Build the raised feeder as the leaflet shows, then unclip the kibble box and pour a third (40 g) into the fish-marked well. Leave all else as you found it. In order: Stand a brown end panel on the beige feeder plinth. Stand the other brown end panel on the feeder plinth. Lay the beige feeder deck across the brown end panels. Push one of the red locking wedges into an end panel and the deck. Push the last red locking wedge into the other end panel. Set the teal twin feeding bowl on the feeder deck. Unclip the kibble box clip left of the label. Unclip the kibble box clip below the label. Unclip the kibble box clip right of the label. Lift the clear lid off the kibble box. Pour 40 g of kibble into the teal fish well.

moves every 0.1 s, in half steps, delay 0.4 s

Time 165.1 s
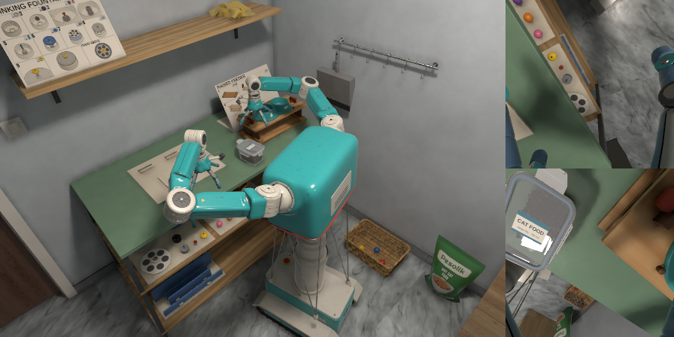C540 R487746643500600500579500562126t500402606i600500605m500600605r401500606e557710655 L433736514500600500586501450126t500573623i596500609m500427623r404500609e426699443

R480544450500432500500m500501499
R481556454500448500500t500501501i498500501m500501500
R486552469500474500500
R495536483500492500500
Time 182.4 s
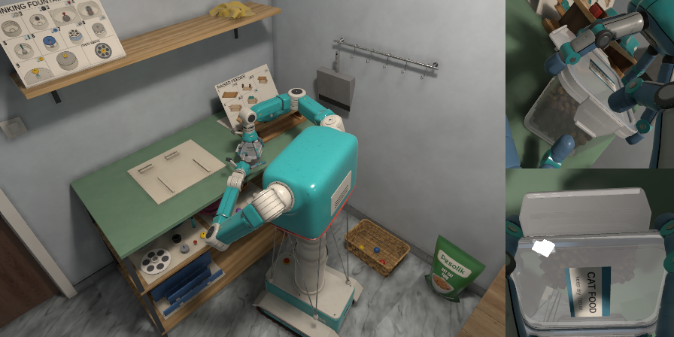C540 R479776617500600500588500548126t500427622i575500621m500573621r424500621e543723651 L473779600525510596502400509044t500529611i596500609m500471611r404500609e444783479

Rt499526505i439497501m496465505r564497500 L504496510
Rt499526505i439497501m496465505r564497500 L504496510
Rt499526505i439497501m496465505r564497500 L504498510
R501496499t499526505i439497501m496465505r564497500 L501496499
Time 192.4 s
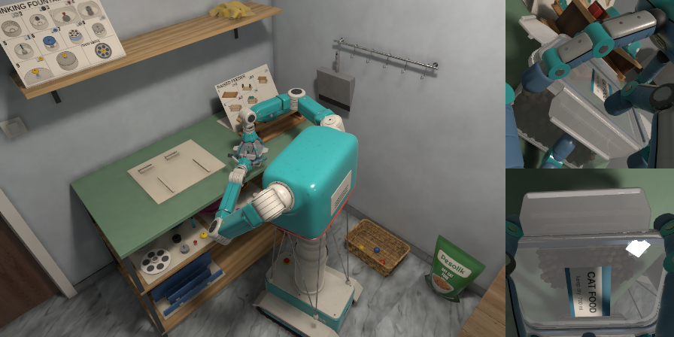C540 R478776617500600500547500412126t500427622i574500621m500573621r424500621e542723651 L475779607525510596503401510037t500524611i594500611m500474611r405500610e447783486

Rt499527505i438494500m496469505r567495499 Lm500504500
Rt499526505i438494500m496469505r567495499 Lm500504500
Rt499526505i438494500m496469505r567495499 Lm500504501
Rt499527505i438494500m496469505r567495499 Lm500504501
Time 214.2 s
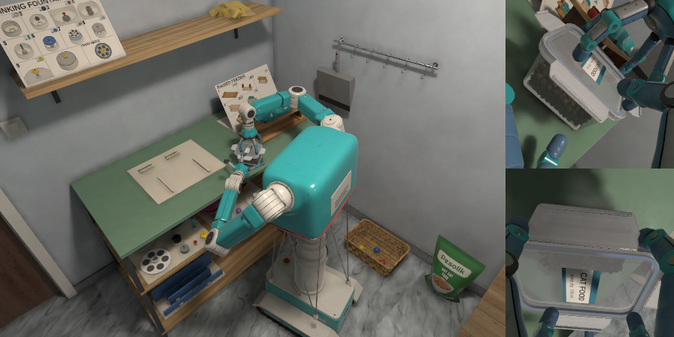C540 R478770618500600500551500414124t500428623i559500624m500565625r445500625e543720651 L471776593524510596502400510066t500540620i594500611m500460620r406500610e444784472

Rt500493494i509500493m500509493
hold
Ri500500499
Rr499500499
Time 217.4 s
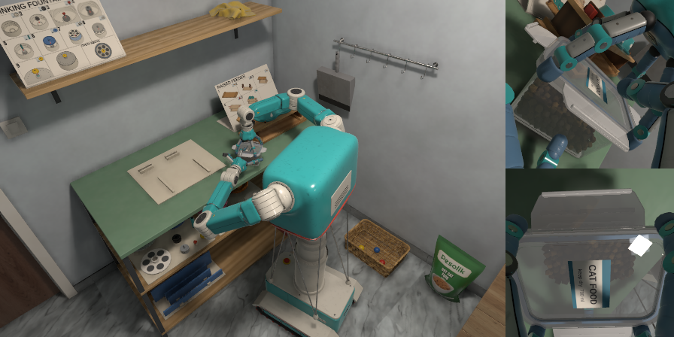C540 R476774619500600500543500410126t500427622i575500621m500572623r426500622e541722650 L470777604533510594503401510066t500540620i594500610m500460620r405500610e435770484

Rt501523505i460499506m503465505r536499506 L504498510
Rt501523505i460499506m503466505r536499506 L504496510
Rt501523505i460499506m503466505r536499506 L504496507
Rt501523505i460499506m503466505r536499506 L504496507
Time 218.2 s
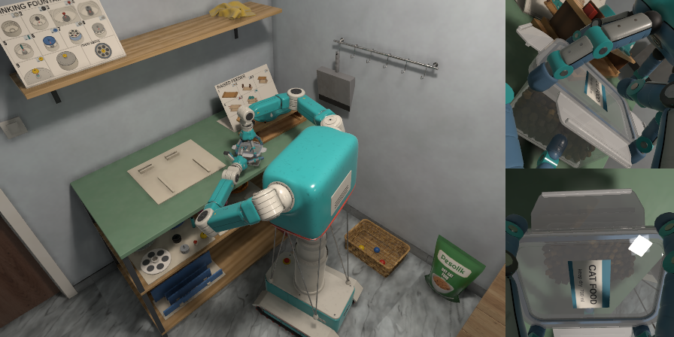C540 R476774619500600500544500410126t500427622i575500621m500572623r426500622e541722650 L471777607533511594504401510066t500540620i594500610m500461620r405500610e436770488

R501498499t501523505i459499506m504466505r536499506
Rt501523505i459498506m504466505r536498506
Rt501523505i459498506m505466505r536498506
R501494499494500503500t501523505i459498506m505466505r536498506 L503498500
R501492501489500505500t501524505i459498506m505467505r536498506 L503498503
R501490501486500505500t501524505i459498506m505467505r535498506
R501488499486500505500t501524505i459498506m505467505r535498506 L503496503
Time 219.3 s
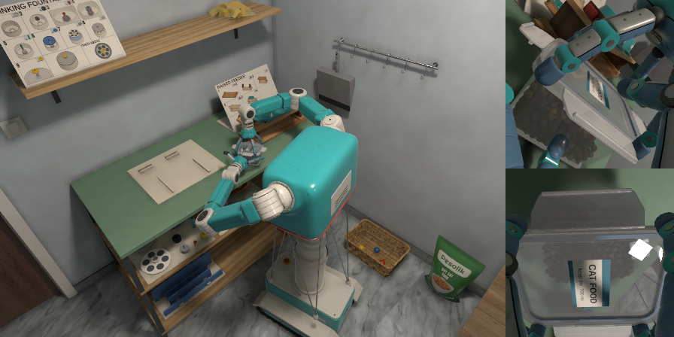C540 R476773620497600493544495410126t500427622i575500621m500572623r426500622e544723651 L471777608533511594504401510065t500540620i594500610m500462620r405500609e436770488

Rt501524505i458498506m505468505r534498506
Rt502524505i458498506m506468505r534498506 Lr499500499
Rt502524505i458498506m506468505r534498506 L501498496
R501494499t502524505i458498506m506468505r534498506 L500498492m500499501
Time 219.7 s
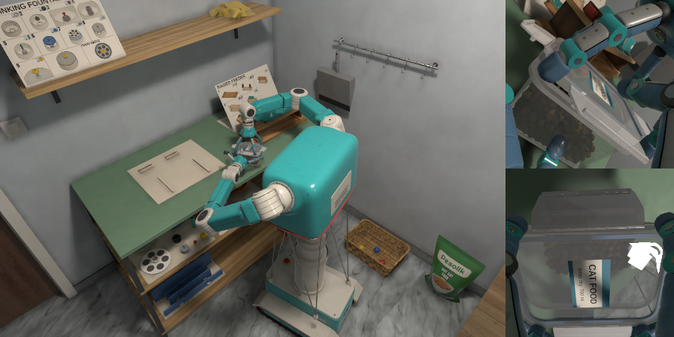C540 R476772619496599490543493410126t500427622i575500621m500572623r426500622e545723652 L471776608533511594504401510066t500540620i594500610m500460620r404500609e436770488

R501492499501498499500t502524505i458498506m506468505r534498506 L495498483
R501490499506498497500t502524505i458498506m506468505r534498506 L492496474m500501500
R500490497509500497500t502524505i458498506m506468505r534498506 L489498466
R500488497511500497500t502524505i457498506m506468505r533497506 L488498459
R501488499511500497500t502524505i457497506m506469505r533497506 L488498459
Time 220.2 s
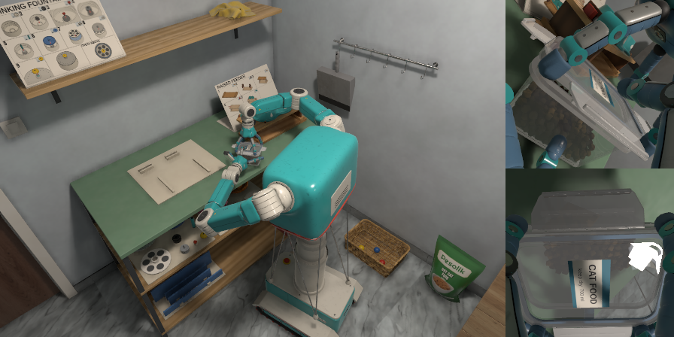C540 R476772619496599490543493410126t500427622i575500621m500572623r426500622e545723652 L471777607533511594503401510067t500540620i594500610m500459620r405500609e436771487

R501486499509500497500t502524505i457497506m506469505r533497506 L489496463
R501490499506500497500t502525505i457497506m506469505r533497506 L492498474
R501494499t502525505i457497506m506469505r533497506 L497498489
Rt502525505i457497506m506469505r533497506
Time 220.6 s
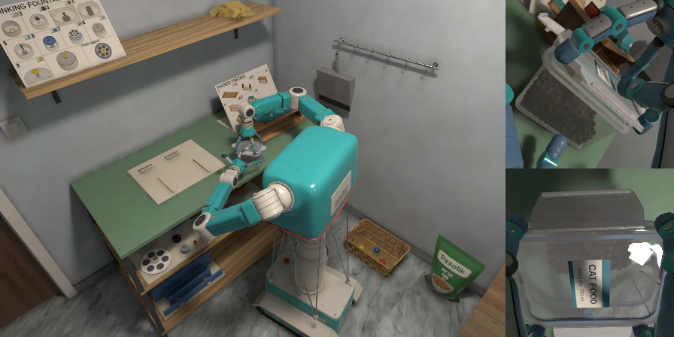C540 R476771619498600496544497410126t500427622i575500621m500572623r426500622e543721651 L469777601533511594503401510066t500540620i595500610m500460620r405500610e434770480

Rt502525505i457497506m507469505r533497506
Rt502525505i457497506m507469505r533497506
R507486502500494500500t502525505i457497506m507469505r532497506 L496492484
R515468507500486500500t502525505i457497506m507469505r532497506 L489482463
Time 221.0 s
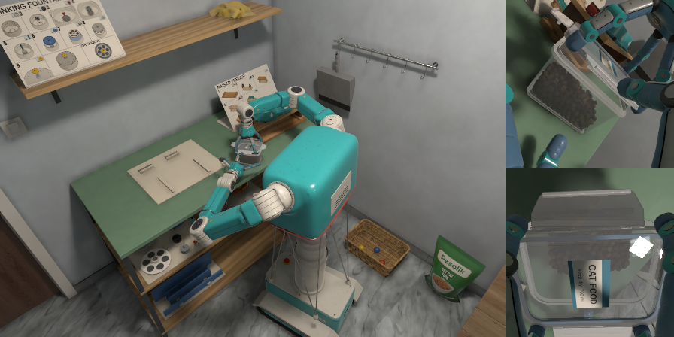C540 R476769619500600500544500410126t500427622i575500621m500572623r426500622e541719650 L467777595533511594503401510066t500540620i595500610m500460620r405500610e432769475

R527448513500474500500t502525505i457497506m507469505r532497506 L485464450494500503500
R536434518500464500500t502525505i457497506m507469505r532497506 L487442452481500507500e472454463
R546434525500458500500t502525505i457497505m507469505r532497506 L485438453472502511500e464430471
R556446532500454500500t502525505i457497505m507470505r532497506 L481446449467502512500e461412471
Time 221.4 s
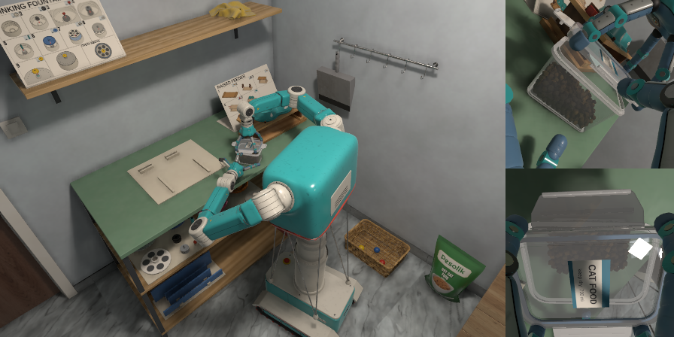C540 R477768620500600500547500412126t500427622i575500621m500573622r426500622e542719650 L466776593533511594503401510066t500540620i595500610m500460620r405500610e431768474

R567464538501456499500t502525505i457497505m507470505r532497506 L478458440464500512500e465404467
R573482541501458499500t502525505i457497505m507470505r532497506 L476464435464500512500
R576494544500458500500t502524505i457497505m507470505r532497506 L474466433464502512500
R576498544500458500500t502524505i457497505m507470505r532497506 L474466433463502513500
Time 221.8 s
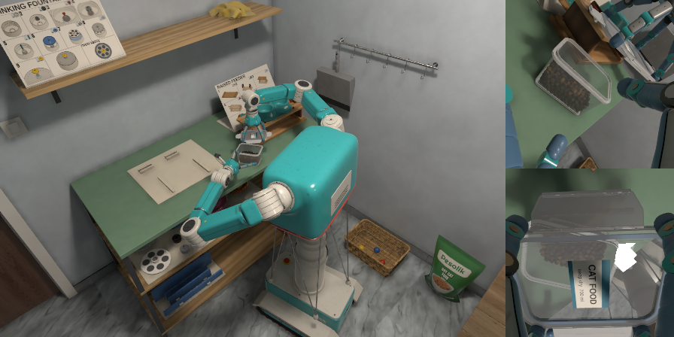C540 R485755625499600500570500428126t500427622i575500621m500573622r425500622e549713653 L462765582532527591509404525066t500540620i595500610m500460620r405500610e426759466

R577496542499458499500t502524504i457497505m507470505r532497506 L474466433464500515500
R577496542499458499500t502524504i457497505m507470505r532497506 L473468432466500514500
R573506541500462500500t502524504i456497505m507470505r532497506 L473468432464500512500
R567522538501466499500t502524505i456497505m507470505r532497506 L474466433464502512500
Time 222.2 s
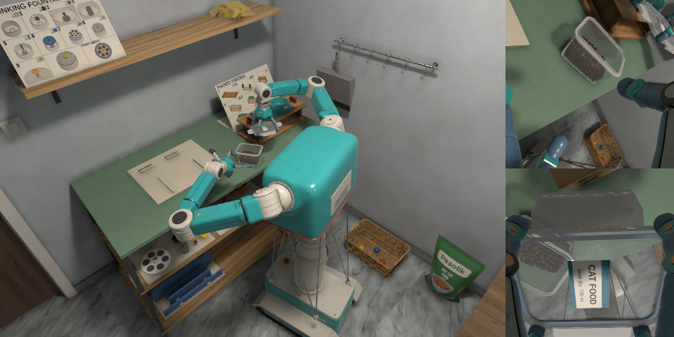C540 R501752634499600500589501454126t500427622i575500621m500573622r425500621e566711657 L456758568528553580517415550066t500540620i595500610m500460620r405500610e420738457

R552544531501474499500t502524505i456497505m507470505r532497506 L473466434464502512500
R532566519500486500500t502524505i456497505m507470505r532497506 L473468434463500513500
R518580510t502523504i457497505m507469505r532497506 L471468436463500513500
R511582506t502522504i456498505m507469505r532497506 L471468436464500512500
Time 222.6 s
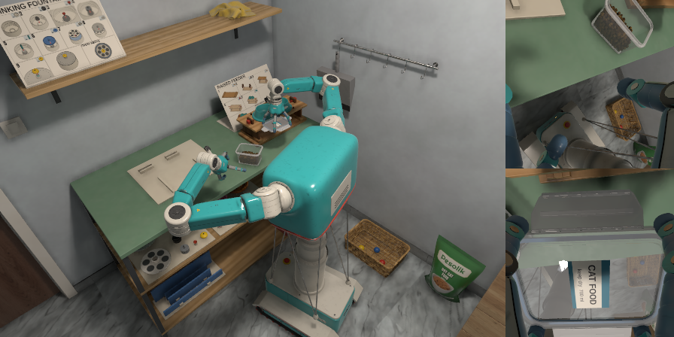C540 R517753643500600500598500482126t500428622i575500621m500573622r425500621e585710657 L450752553522574563524433570066t500540620i595500610m500460620r405500610e420722450

R508578503500500500500t502522504i456498505m507469505r532498506 L473468434464500512500e511456492
R508574503t502522504i456498505m508469505r532498506 L473468434464500515500
R508566503t502522504i456498505m508469505r532498506 L473468434464500515500
R506558503t502522504i456498505m508469505r532498506e499514501 L473470434464500512500
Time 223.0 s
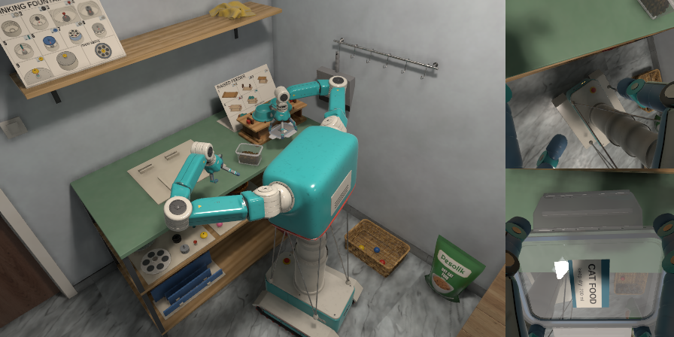C540 R524768647500600500600500492126t500429623i574500622m500573622r425500621e595712656 L443746538514590541530457585066t500540620i595500609m500460620r405500610e422712447

R503544500t502522504i456498505m508469505r532498506 L477474444469500511500
R500526500t502522504i456498505m508469505r532498506 L482480459477500508500
R501512499t502522504i456498505m508469505r532498506 L491486476486500505500
R501502499t502522504i456498505m508469505r532498506
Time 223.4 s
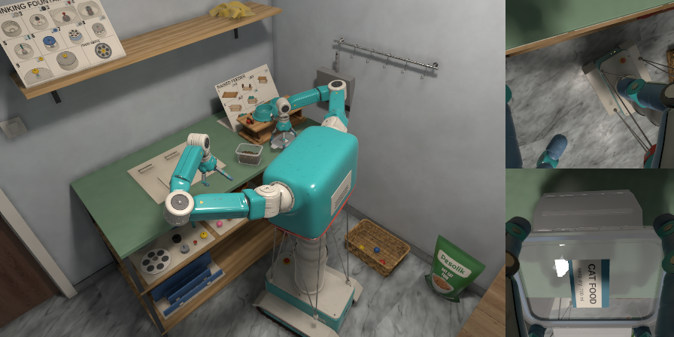C540 R525785648500600500600500492126t500429623i574500622m500573622r425500621e596718656 L437739523505599515533484593066t500540620i595500609m500460620r405500610e424703445

Rt502522504i456498505m508469505r532498506
R500498500t502522504i456498505m508469505r532498506
Rt502522504i456498505m508468505r532498506
Rt502522504i456498505m508468505r532498506 L501498499i501500499
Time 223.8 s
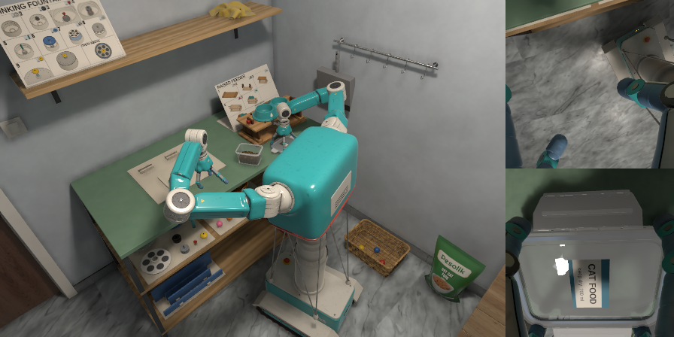C540 R525790648500600500600500492126t500429623i574500622m500573622r425500621e595720656 L434736515500600501533499594066t500540620i596500609m500460620r405500610e425701445

Rt502522504i456498505m508468505r532498506
Rt502522504i456498505m508468505r532498506 L503498497
Rt502521504i456498505m508468505r532498506
Rt502521504i456499505m508468505r532499506 L501498499
Rt502521504i456499505m508468505r532499506
Rt502521504i456499505m508468505r531499506
Rt502521504i456499505m508468505r531499506
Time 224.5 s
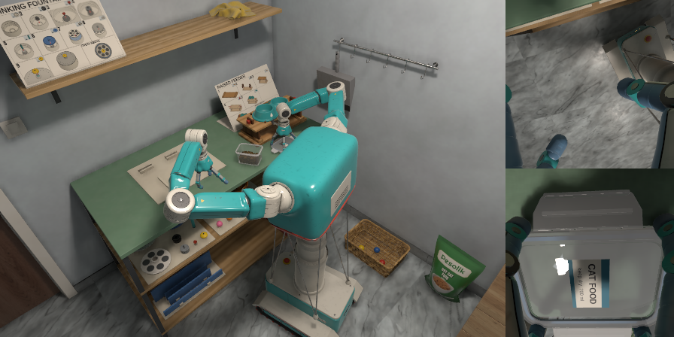C540 R525791648500600500600500492126t500429623i574500622m500573622r425500621e595720657 L434736515500600500533500594066t500540620i595500609m500460620r405500610e425701445

R501500499t502521504i456499505m508468505r531499506
R501502499t502521504i455499505m508468505r531499506
R501504499t502521504i455499505m508468505r531499506
R500504500t502521504i455499505m508468505r531499506
R500506500t502521504i455499505m509468505r531499506
R501508501t502521504i455499505m509468505r531499506
R503506500t502521504i455499505m509468505r531499506
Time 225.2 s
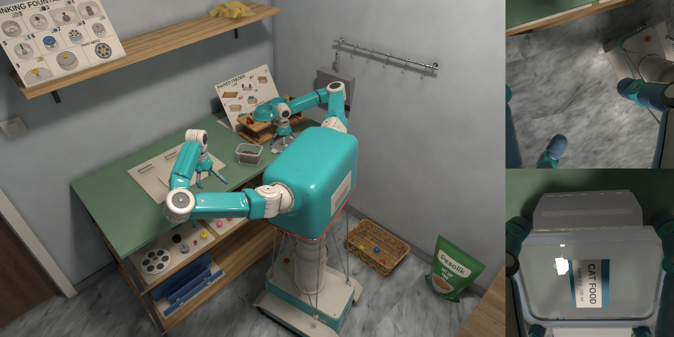C540 R525791648500600500600500492126t500429623i574500622m500573622r425500621e595721657 L434736515500600501533500594066t500540620i595500610m500460620r405500610e425701445

R501498499t502521504i455499505m509468505r531499506
Rt502521504i455499505m509468505r531499506
Rt502521504i455499505m509468505r531499506
Rt502521504m509467505
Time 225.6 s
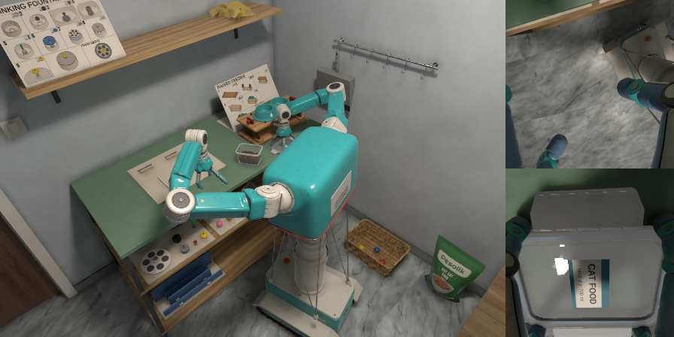C540 R525793648500600500600500492126t500429623i574500622m500573622r425500621e595721657 L434736515500600501533499594066t500540620i595500610m500460620r405500610e425701445

Rt502520504m509467505
Rt502520504m509467505
Rt502519504i457500505m506468505r530500506
Rt501509502i480500505m503485504r514500504
Rt500499500i501500500m500501500r499500500
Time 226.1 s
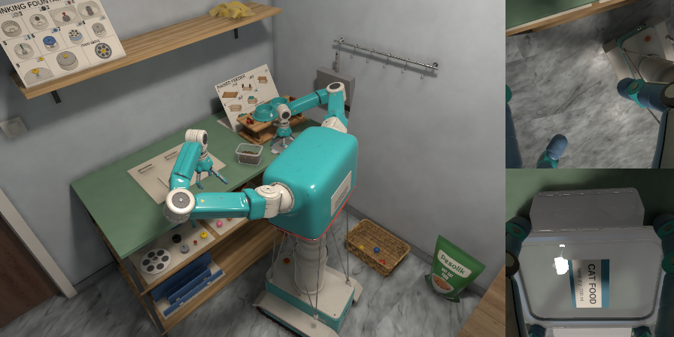C540 R525793648500600500600500492126t500429623i574500622m500573622r425500621e595721657 L434736515500600501533499594066t500540620i595500610m500460620r405500610e425701445

Rt500498500i502500500m500501500r498500500
Rt500498500i502500499m500502500r498500499
Rt500497499i503500498m500503499r497500498
Rt500492495i507500495m500507496r493500495
Rt500488492i509500494m500509494r489500493
Rt500492494i506500496m500507495r494500496
Rt500497498r498500499
Rm500501499
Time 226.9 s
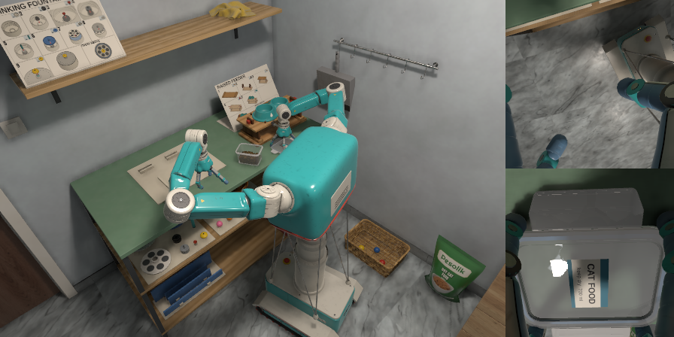C540 R525793648500600500600500492126t500425622i577500621m500577621r422500620e595721657 L434736515500600501533499594066t500540620i595500610m500460620r405500610e425701445

hold
hold
Rr501500500
Ri499500500
